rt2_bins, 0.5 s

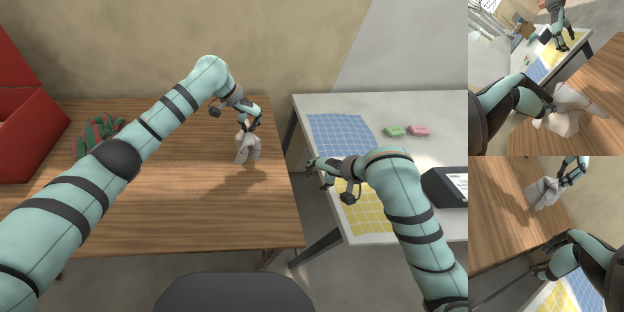R 411 -238 897, 0 0 -100, 88 48 0, 39, tips 13 13 105, 17 65 106, 3 66 105. L 553 -48 962, 0 0 -100, -6 100 0, 0, tips 12 -29 104, 17 -40 105, 7 -41 105. Base. Head 0 46. Camera 131 -1 1375, 61 0 -79, 0 -100 0

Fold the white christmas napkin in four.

0 128 128 128 128 128 128 130 128 128 128 128 128 128 128 128 128 127 137 128 130 128 128 255 128 128 128 128 128 128 128 128 128 128 128 128 128 128
